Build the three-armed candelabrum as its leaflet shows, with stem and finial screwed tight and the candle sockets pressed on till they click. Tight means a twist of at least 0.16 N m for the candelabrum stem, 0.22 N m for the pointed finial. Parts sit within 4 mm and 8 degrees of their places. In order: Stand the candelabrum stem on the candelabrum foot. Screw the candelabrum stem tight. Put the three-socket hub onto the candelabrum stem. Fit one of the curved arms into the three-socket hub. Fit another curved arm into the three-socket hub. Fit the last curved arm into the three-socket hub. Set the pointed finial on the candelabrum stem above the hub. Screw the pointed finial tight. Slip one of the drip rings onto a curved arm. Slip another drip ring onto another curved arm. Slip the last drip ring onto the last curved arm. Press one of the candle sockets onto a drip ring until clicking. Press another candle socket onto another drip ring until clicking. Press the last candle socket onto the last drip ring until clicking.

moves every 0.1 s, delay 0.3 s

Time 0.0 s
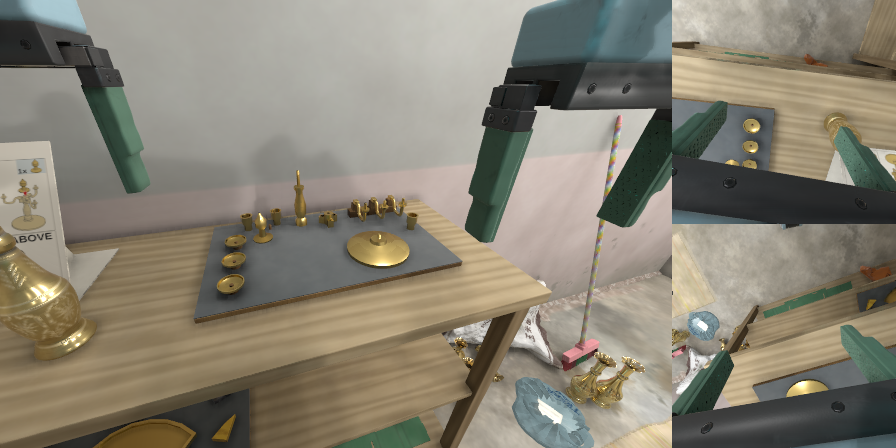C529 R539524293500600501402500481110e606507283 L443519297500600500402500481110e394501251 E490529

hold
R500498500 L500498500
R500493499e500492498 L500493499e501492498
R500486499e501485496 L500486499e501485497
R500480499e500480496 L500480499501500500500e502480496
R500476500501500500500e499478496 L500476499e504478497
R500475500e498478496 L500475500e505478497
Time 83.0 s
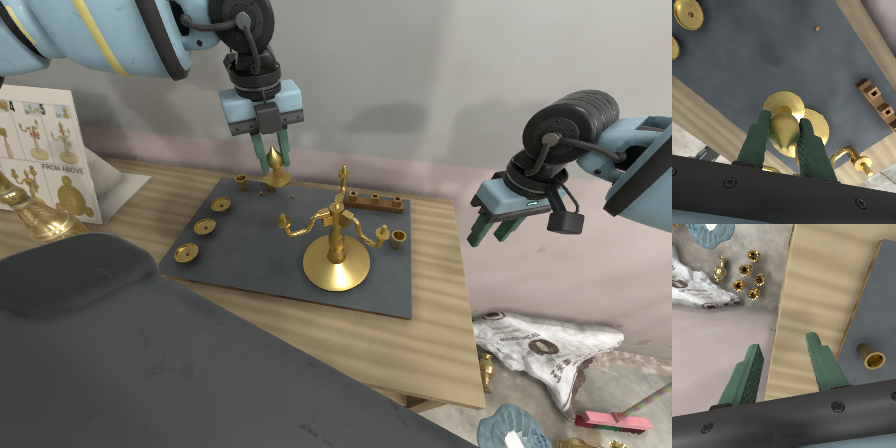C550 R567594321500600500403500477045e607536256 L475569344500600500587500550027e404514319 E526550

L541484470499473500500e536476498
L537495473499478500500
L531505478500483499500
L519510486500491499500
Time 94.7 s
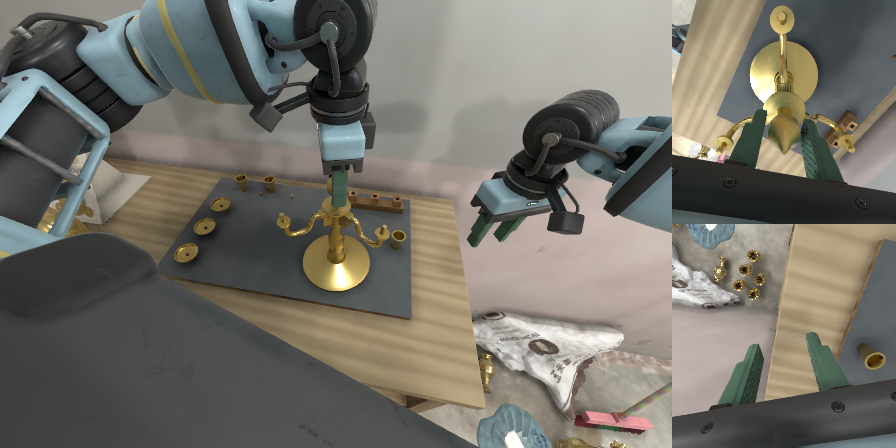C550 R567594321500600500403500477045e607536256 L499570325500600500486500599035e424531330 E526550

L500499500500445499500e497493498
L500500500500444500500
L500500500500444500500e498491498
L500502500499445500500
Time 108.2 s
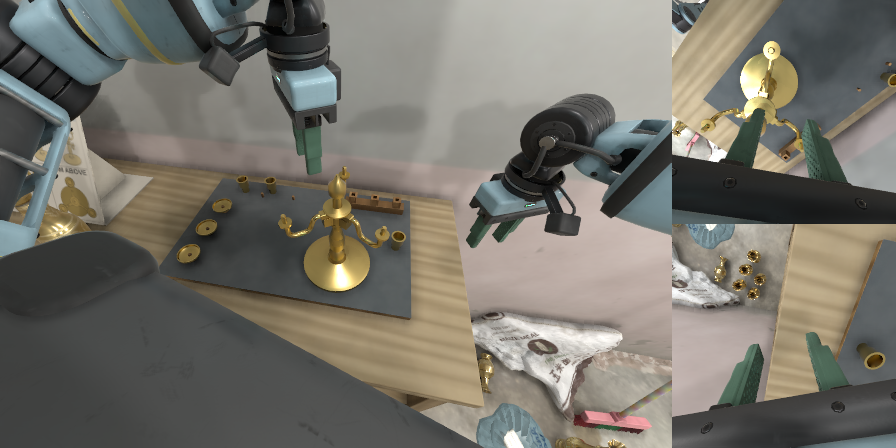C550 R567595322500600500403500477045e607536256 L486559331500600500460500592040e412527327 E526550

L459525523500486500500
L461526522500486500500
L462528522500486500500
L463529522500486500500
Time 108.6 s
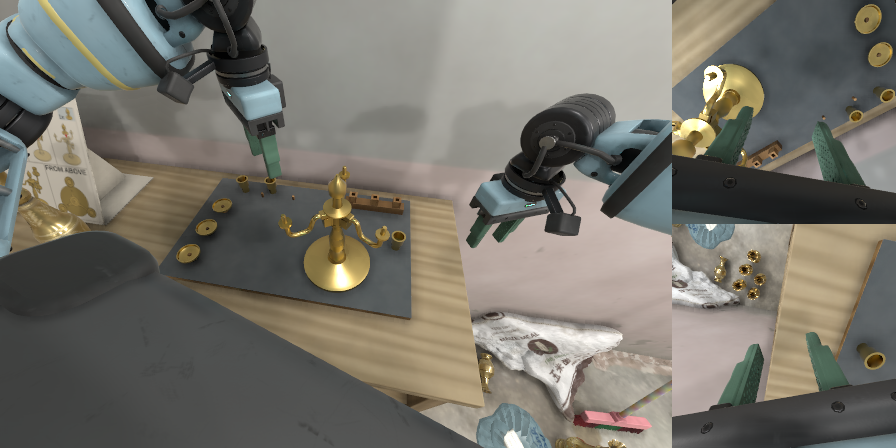C550 R567595322500600500403500477045e607536256 L467567340500600500443500582062e395534320 E526550

L463530522500486501500
L464531522501486501500
L465532522501486500500
L466534521500486500500
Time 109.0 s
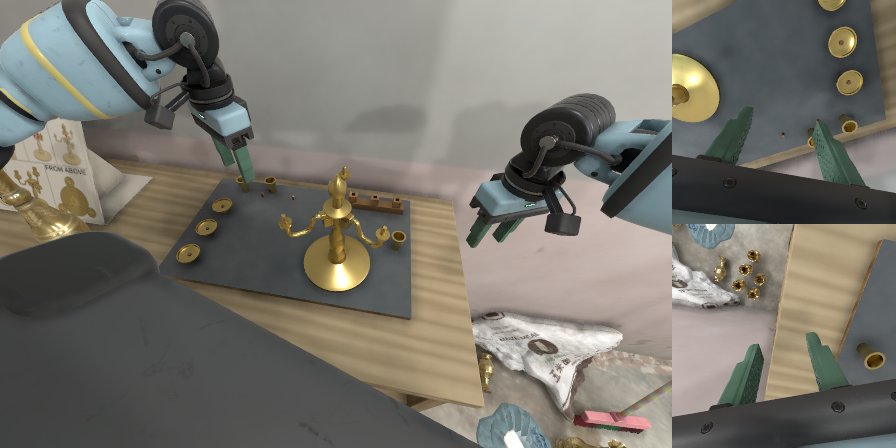C550 R567595322500600500403500477045e607536256 L450579349501600499427501568062e384540313 E526550

L468535520500486500500
L473535518501487500500
L479533514501489500500
L487525508500493500500
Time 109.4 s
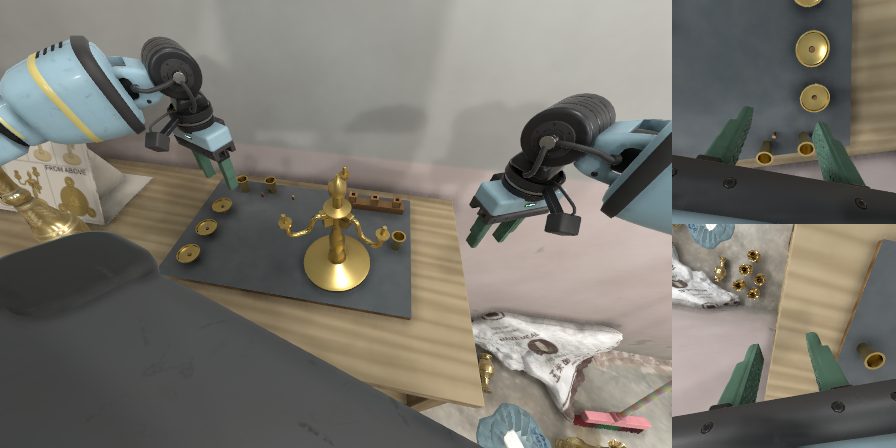C550 R567595322500600500403500477045e607536256 L434593359500600499414500551062e378544307 E526550

L494515504500497500500
L498506502
hold
hold
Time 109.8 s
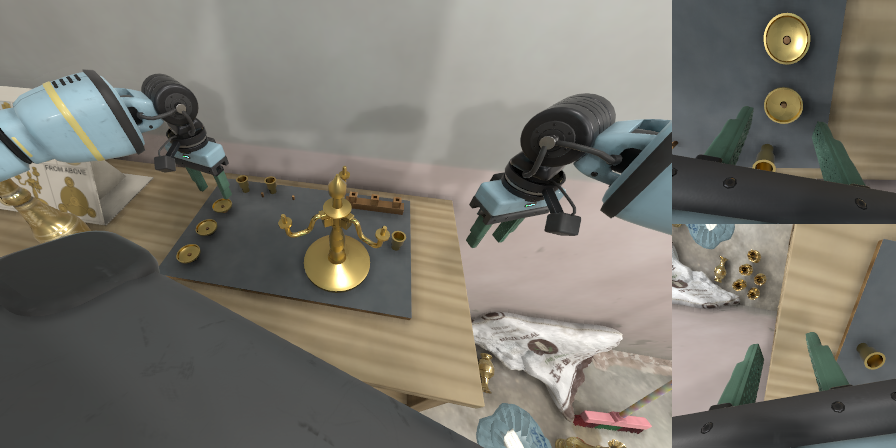C550 R567595322500600500403500477045e607536256 L424608365500600499407500536062e376547305 E526550

L502506499
L503512498
L503519498
L502521498
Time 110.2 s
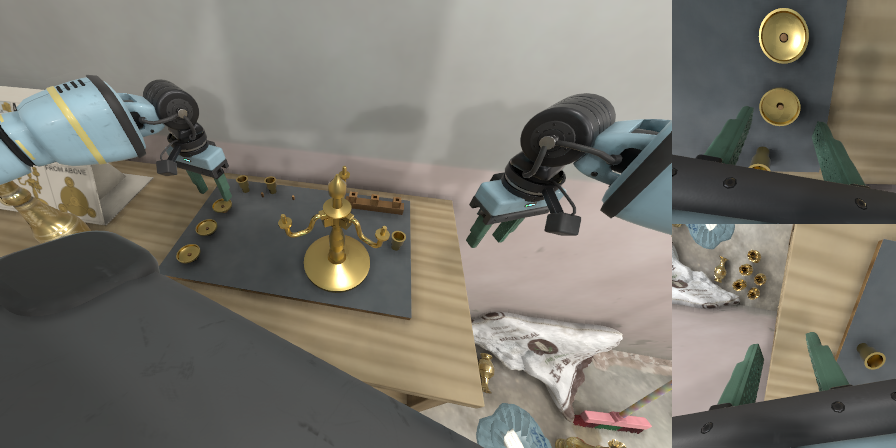C550 R567595322500600500403500477045e607536256 L424609365500600500407500536062e376547305 E526550

L501517499
L500510500
L500505500
L500501500
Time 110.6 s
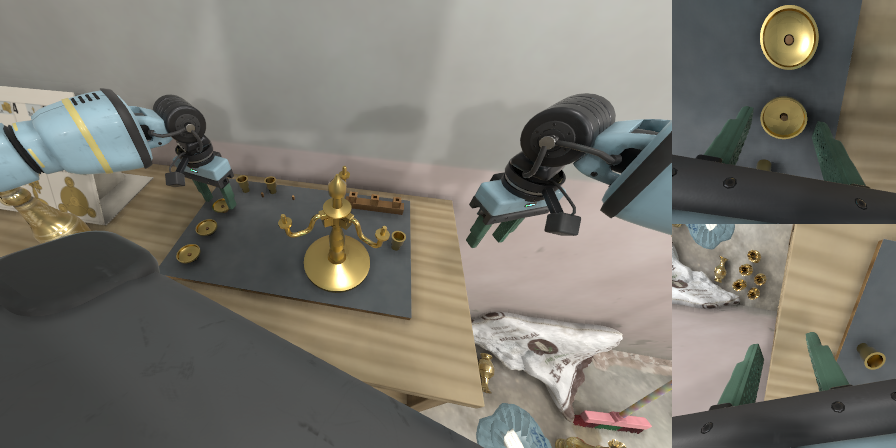C550 R567595322500600500403500477045e607536256 L425616364500600500407500536062e377549306 E526550

hold
L500499500500499500473
hold
L500500500
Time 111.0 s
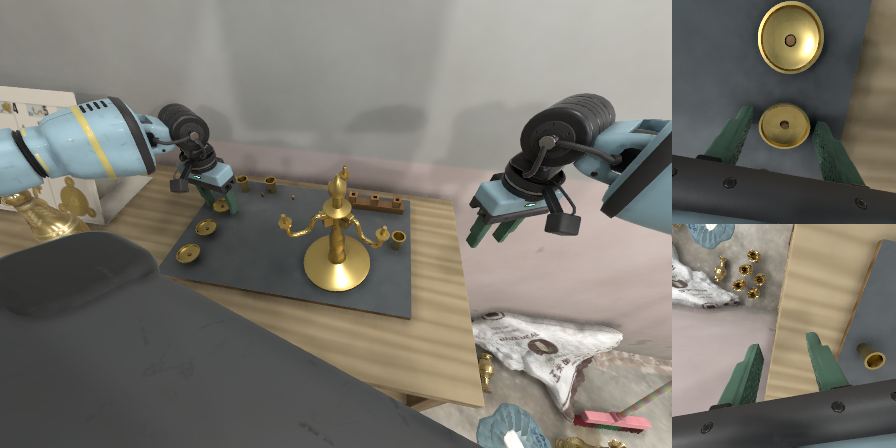C550 R567595322500600500403500477045e607536256 L425619364500600500407500536062e377550306 E526550

hold
hold
hold
L500497500
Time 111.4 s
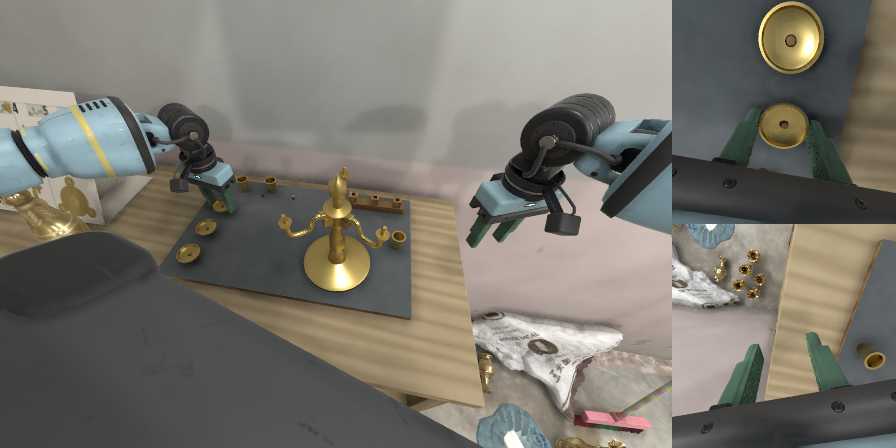C550 R567595322500600500403500477045e607536256 L425619364500600500406500535046e377550306 E526550

L502492500
L506482499
L513472498
L522464497
L530460495
L536461494
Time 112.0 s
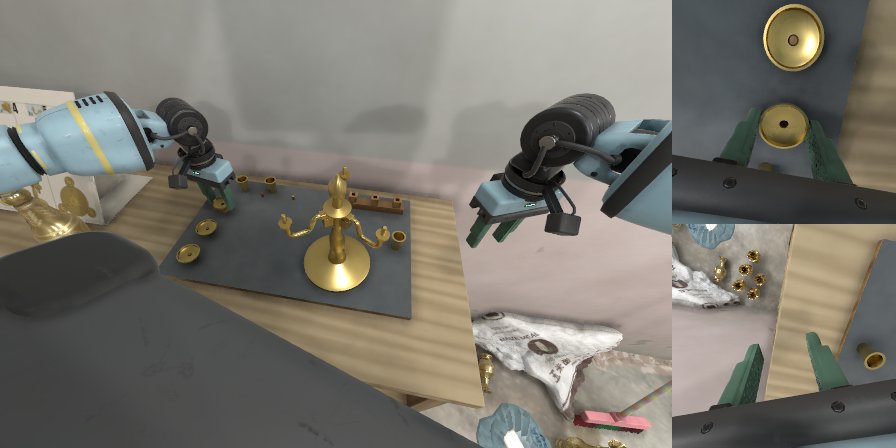C550 R567595322500600500403500477045e607536256 L427613364500600500406500535046e377548306 E526550

L538464494
L540465494e523489519
L541466494
L543468493
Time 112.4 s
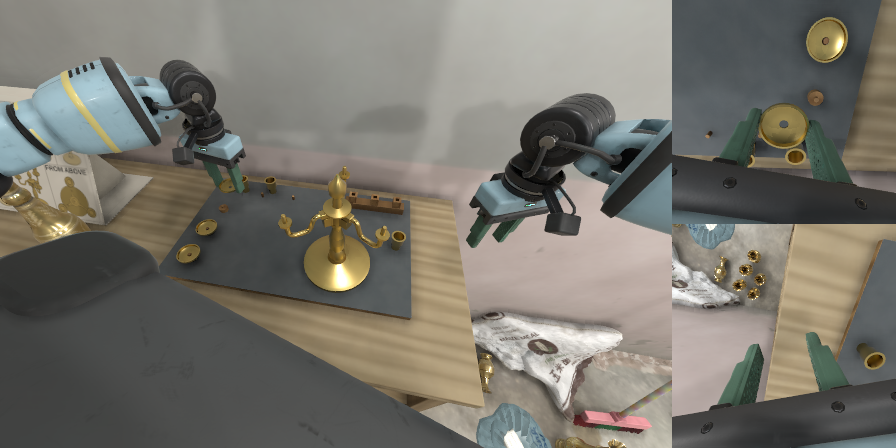C550 R567595322500600500403500477045e607536256 L438598362500600500406500535046e381547311 E526550

L544471493
L545471494
L546473494
L547476492e538486515
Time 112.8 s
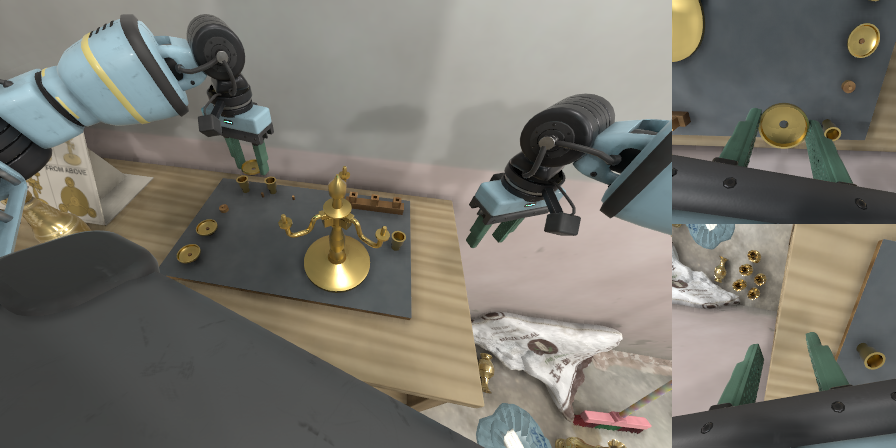C550 R567595322500600500403500477045e607536256 L459582359500600500406500535046e396541321 E526550

L549478492e540478512
L550482492e543478510
L549487493e544484508
L545498493e539494506
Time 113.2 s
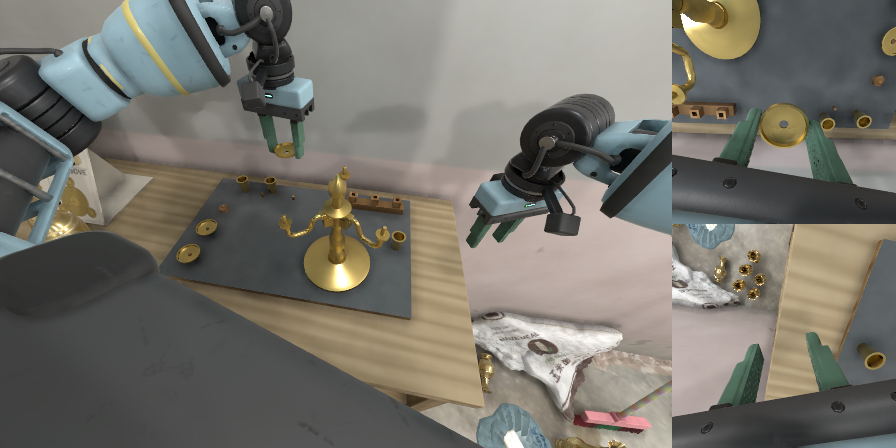C550 R567595322500600500403500477045e607536256 L479571356500600500406500535046e413534328 E526550

L537505495
L523510497
L510508498
L503505499
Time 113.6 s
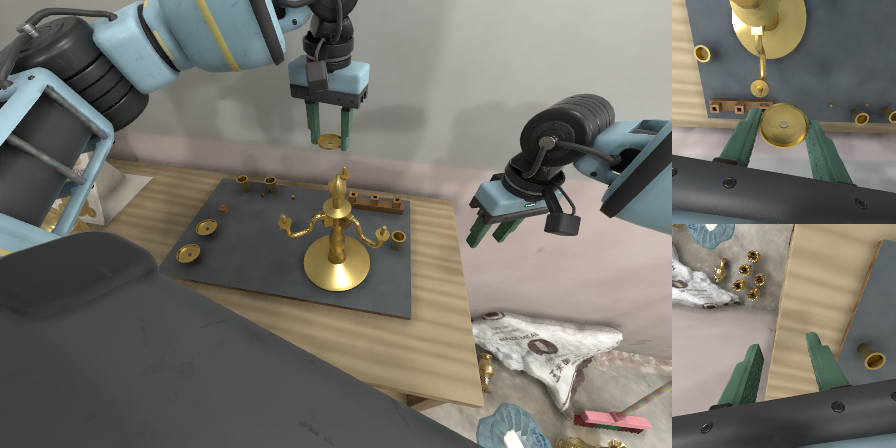C550 R567595322500600500403500477045e607536256 L497566354500600500406500535046e427530330 E526550

hold
hold
hold
L498501497
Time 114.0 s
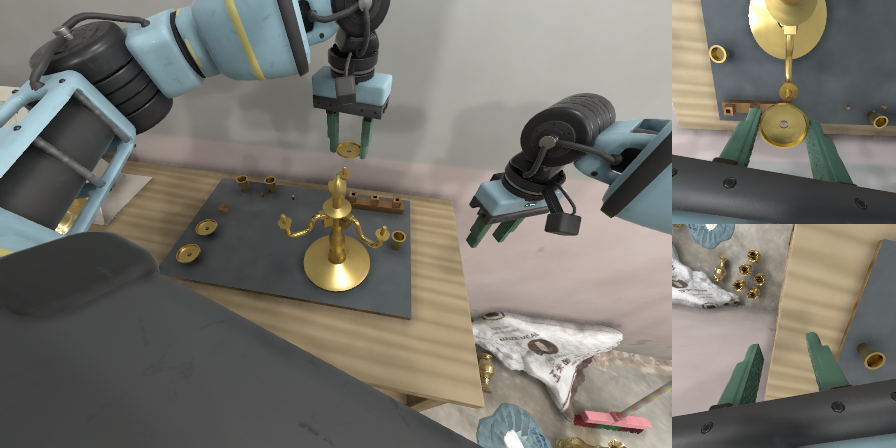C550 R567595322500600500403500477045e607536256 L504570353500600500406500535046e432531331 E526550

L497502493
L496504490
L495505488
L496506491
L498506496
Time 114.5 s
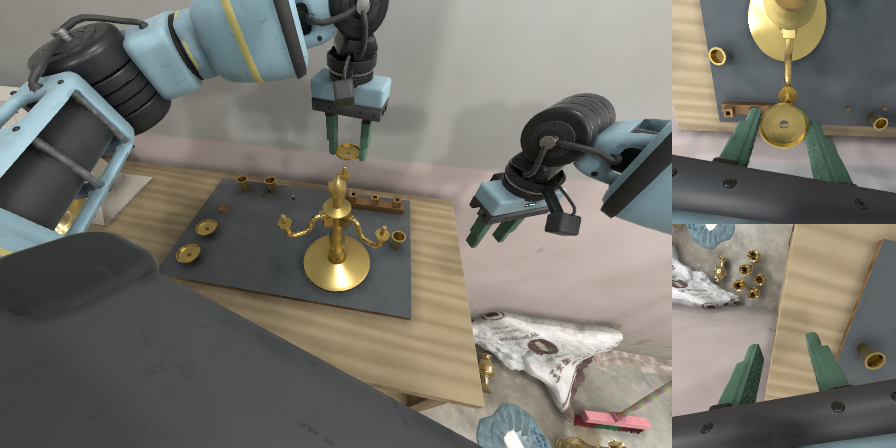C550 R567595322500600500403500477045e607536256 L503570352500600500406500535046e431532331 E526550

L500508499
L500509500
L500509500
L500509499
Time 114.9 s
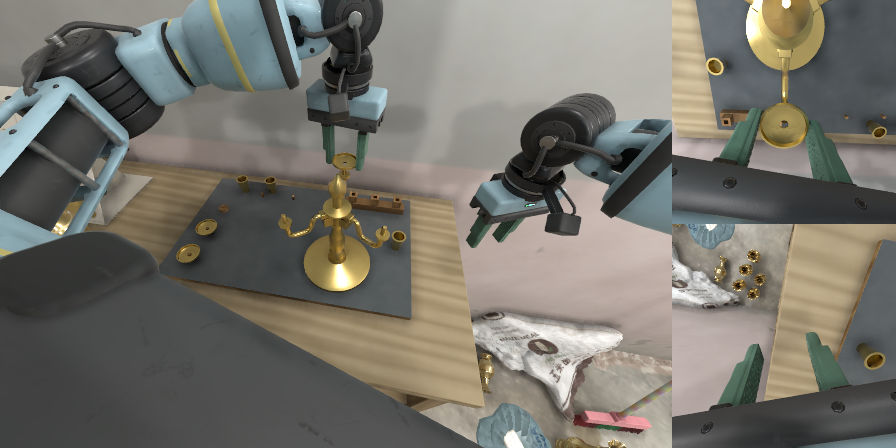C550 R567595322500600500403500477045e607536256 L502573348500600500406500535046e428533331 E526550

L500508499
L500505500
L500502500
hold
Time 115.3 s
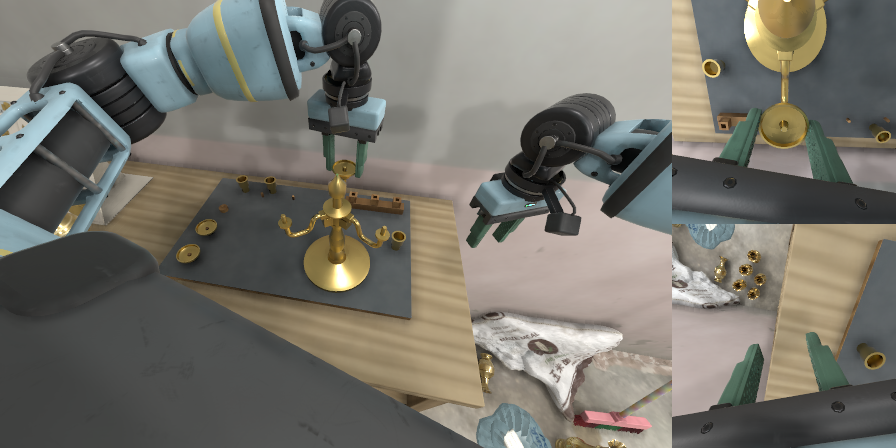C550 R567595322500600500403500477045e607536256 L502577348500600500406500535046e428536331 E526550

hold
L500502499500501500512
hold
hold
hold
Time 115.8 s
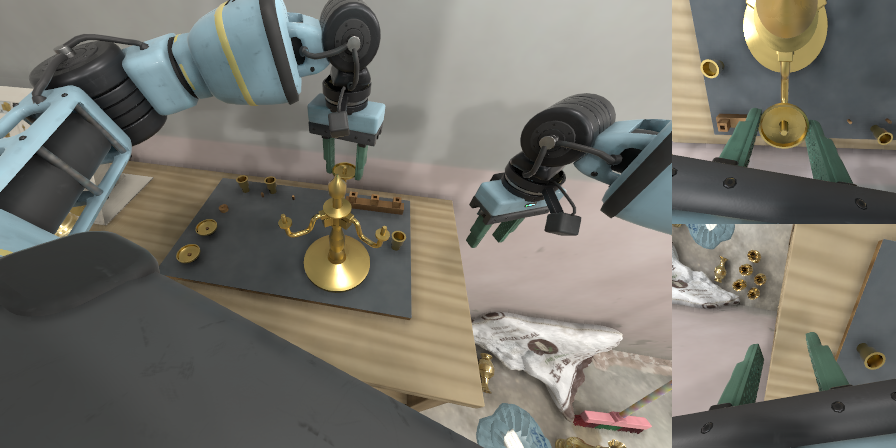C550 R567595322500600500403500477045e607536256 L502578348500600500407500536046e428536331 E526550

hold
hold
hold
hold
L499496501
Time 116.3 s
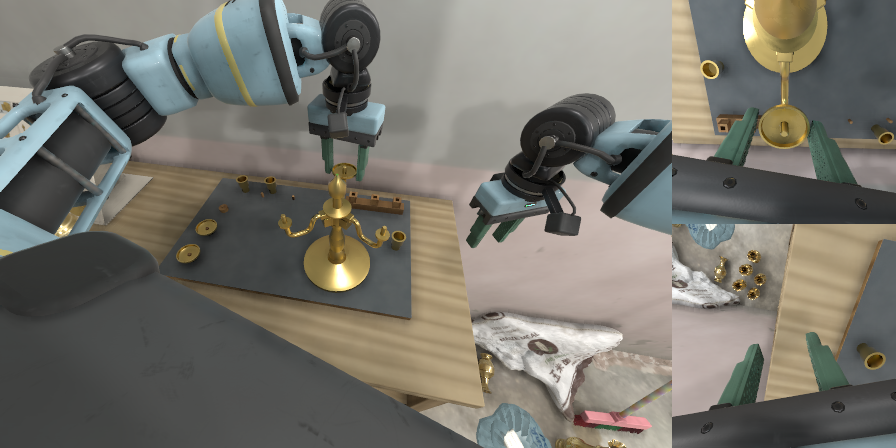C550 R567595322500600500403500477045e607536256 L502578348500600500407500536058e428536331 E526550

L498490501
L492483500
L481476498
L467480498
L454491498e457497490
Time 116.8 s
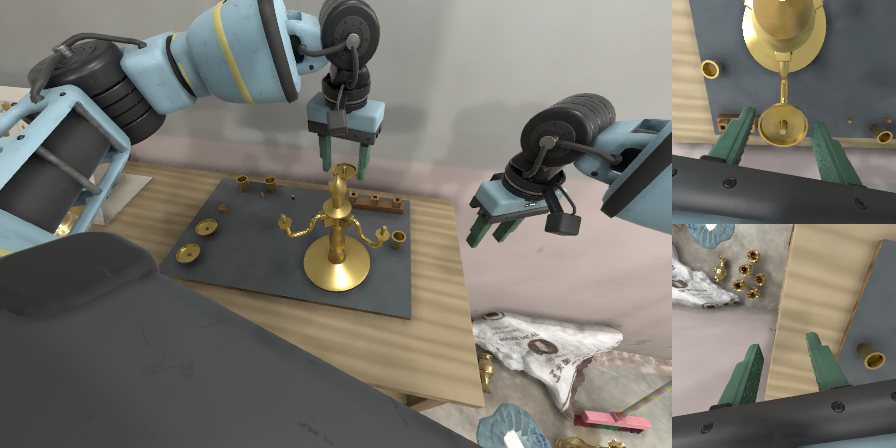C550 R567595322500600500403500477045e607536256 L501577348500600500407500536058e427535331 E526550

L447503498500499501504
L445511498
L447517498499500500500
L448520499
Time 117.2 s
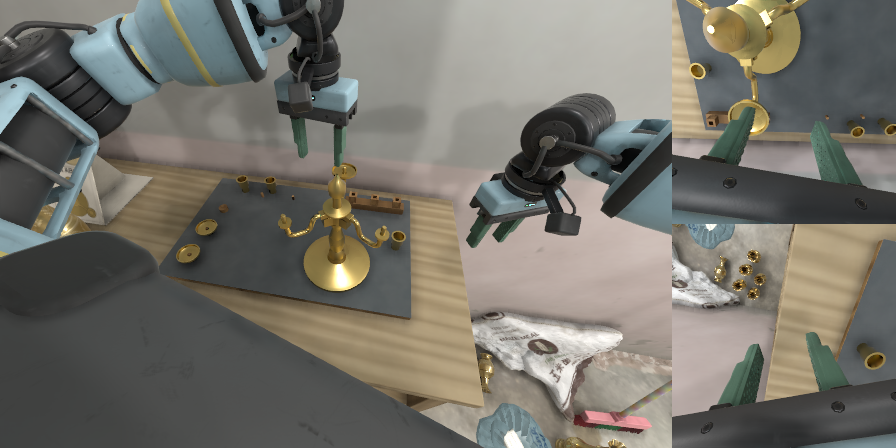C550 R567595322500600500403500477045e607536256 L488569347501600500407500536058e415533329 E526550

L449522500
L450525500
L451527499
L452528499
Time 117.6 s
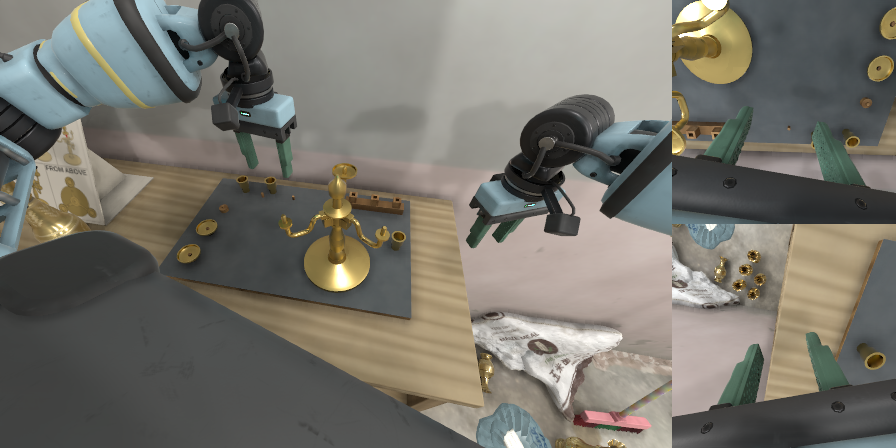C550 R567595322500600500403500477045e607536256 L462577346501600500407500536062e390539317 E526550

L453530500
L455533500
L459535501
L466535501
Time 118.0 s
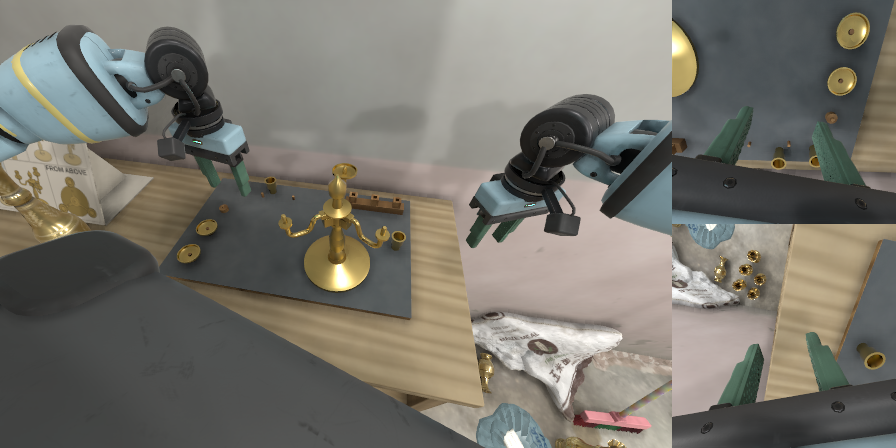C550 R567595322500600500403500477045e607536256 L443588346500600500407500536062e377543307 E526550

L476530500
L486522500
L494512500
hold
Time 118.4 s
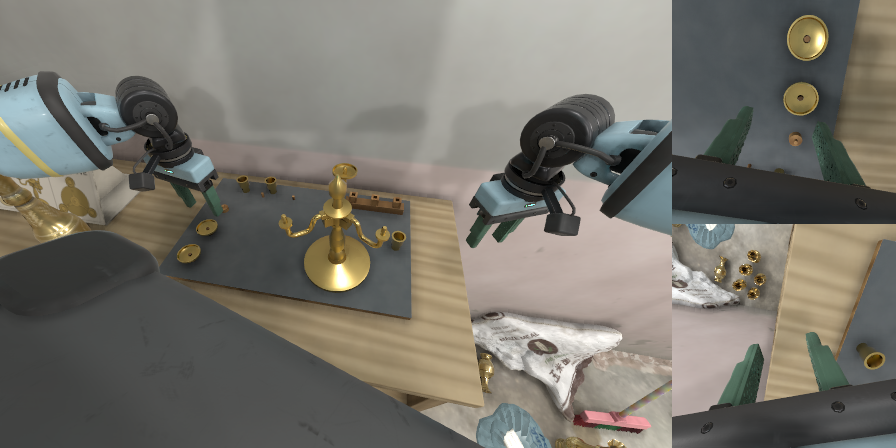C550 R567595322500600500403500477045e607536256 L426602346500600500407501536062e368545295 E526550

L500501500
hold
hold
L500506501
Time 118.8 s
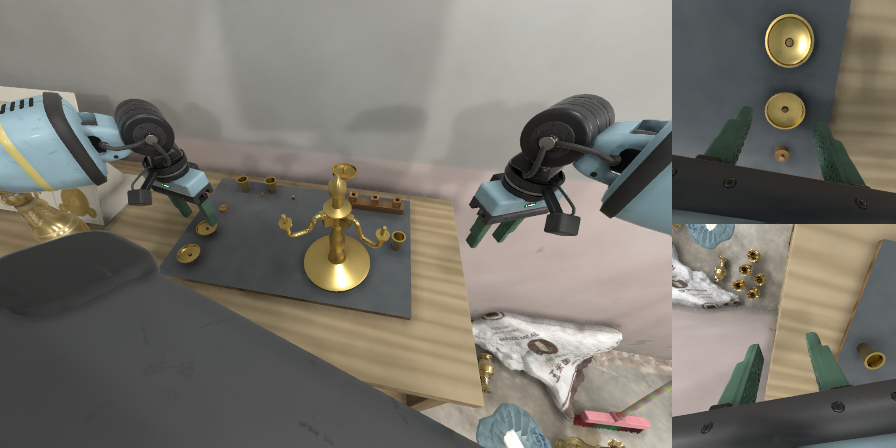C550 R567595322500600500403500477045e607536256 L422609346500600500407500536062e366545293 E526550

L500512501
L500519501
L500522502
L500517501
L500510500
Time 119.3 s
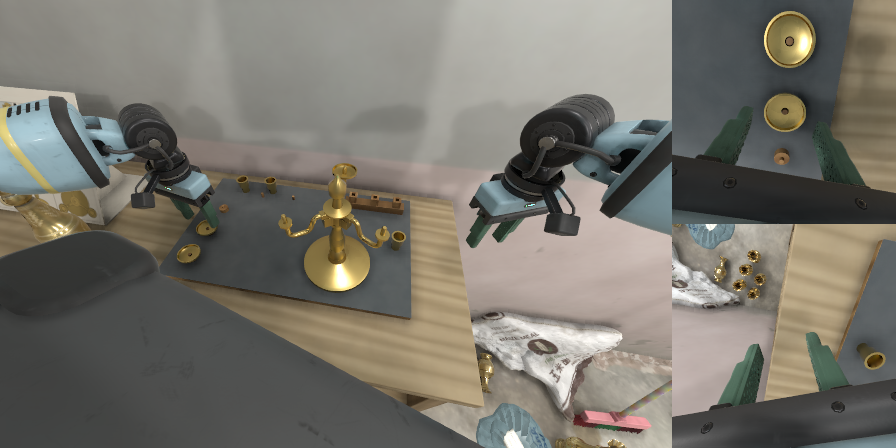C550 R567595322500600500403500477045e607536256 L422612346500600500407500536062e367546294 E526550

hold
hold
hold
L500500500500500500473
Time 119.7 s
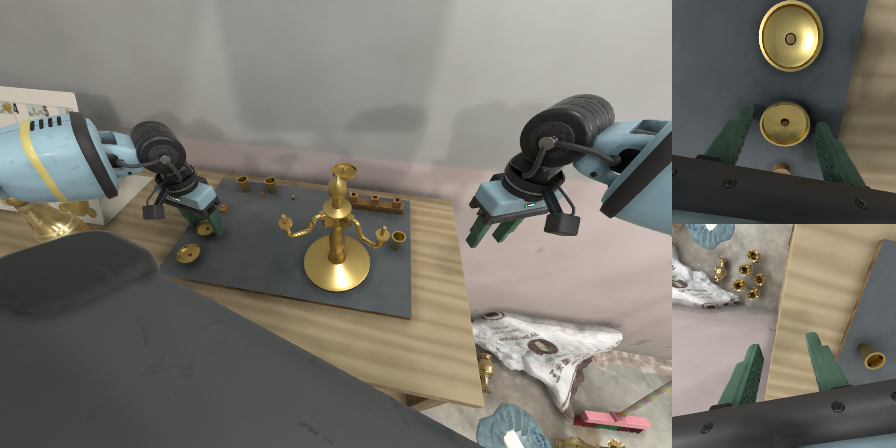C550 R567595322500600500403500477045e607536256 L422619346500600500407500536062e368547294 E526550

hold
hold
hold
hold
hold
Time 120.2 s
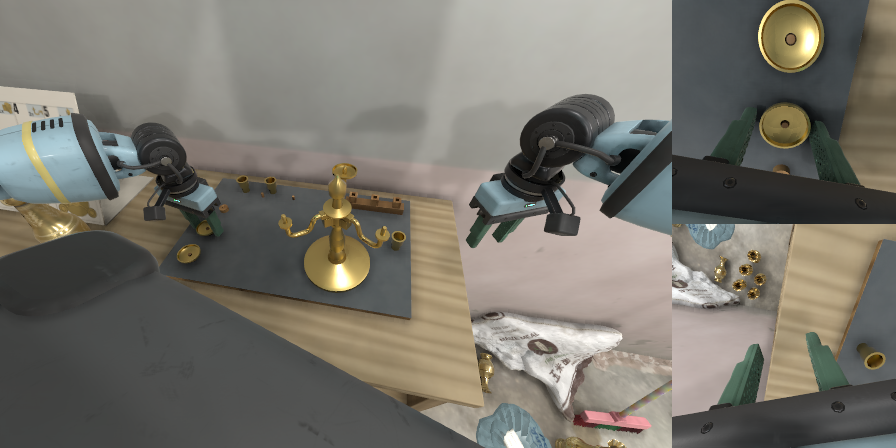C550 R567595322500600500403500477045e607536256 L422619346500600500407500536046e368547294 E526550

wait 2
L500497500
L501492500
L505481500
L510470499
L518461497
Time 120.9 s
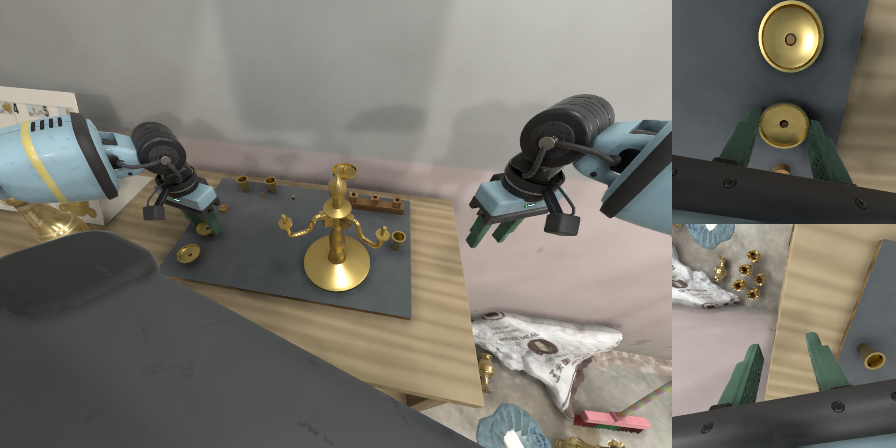C550 R567595322500600500403500477045e607536256 L422618346500600500407500536046e367547294 E526550

L525458496
L531457495e512493518
L534459494
L536460493500499500500
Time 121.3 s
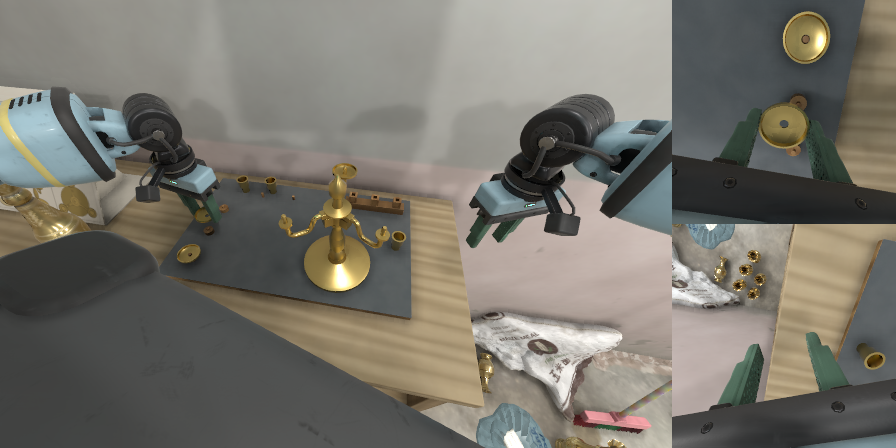C550 R567595322500600500403500477045e607536256 L427604345500600500406500535046e368546295 E526550

L537463491500498500500
L538464491500497500500
L540465491500497500500e529486526
L541466491500497500500e532482525
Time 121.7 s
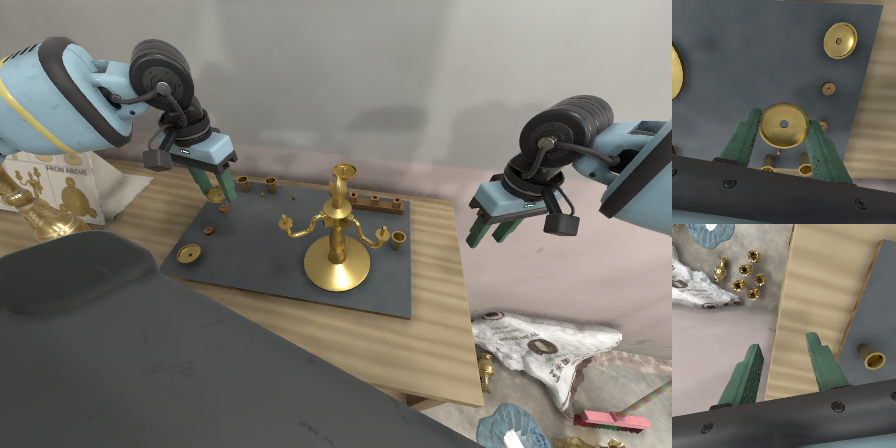C550 R567595322500600500403500477045e607536256 L442587343500600500406500534046e375543304 E526550

L542468490500497500500
L543470488499498500500
L544472487499498500500
L545474487500497500500e540476516
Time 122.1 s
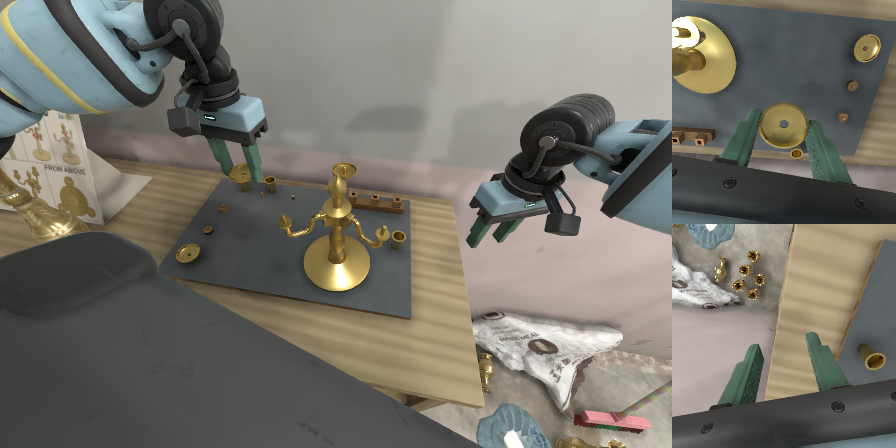C550 R567595322500600500403500477045e607536256 L462569338500600501404500530046e391535318 E526550

Re500499500 L546477485500497500500e540471511
L547481484500497499500e542476509
L548485483500497499500e546482508
L548490482500497499500e546486506
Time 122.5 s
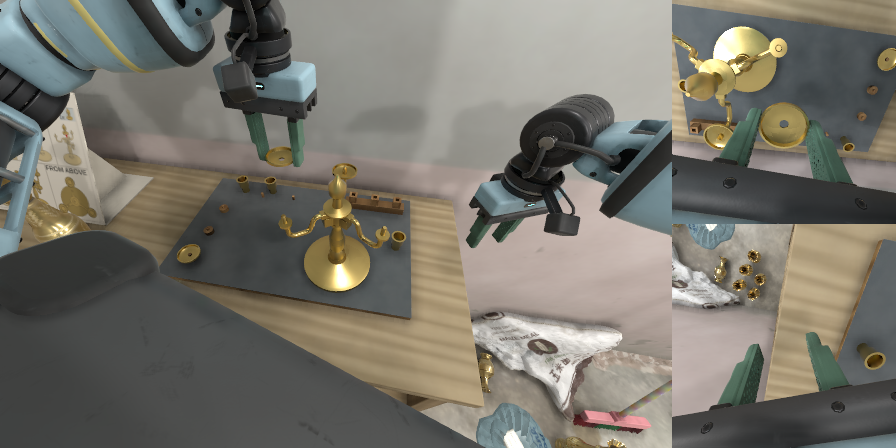C550 R567595322500600500403500477045e607536256 L482558332499600500403499526046e409525325 E526550

L547499480500498500500e545490504
L545511479500498500500e542496503
L540521481
L529531485
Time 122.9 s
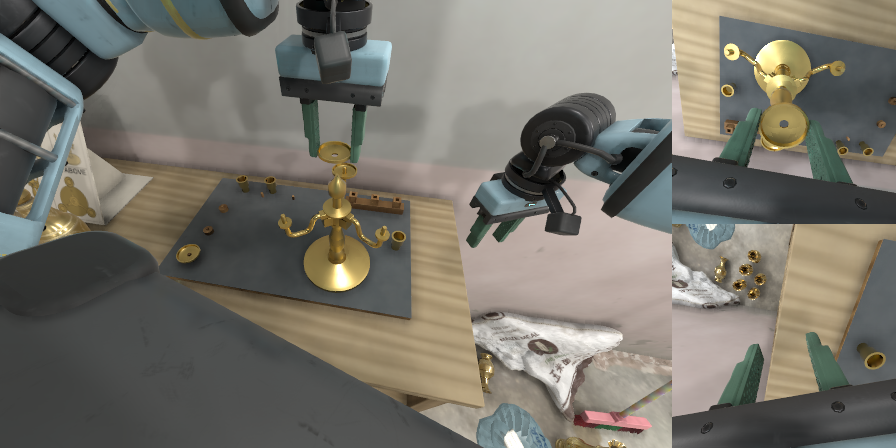C550 R567595322500600500403500477045e607535256 L500553326500600500402500522046e424519327 E526550

L518535490
L509528494500500499500
L503516497
L500507499
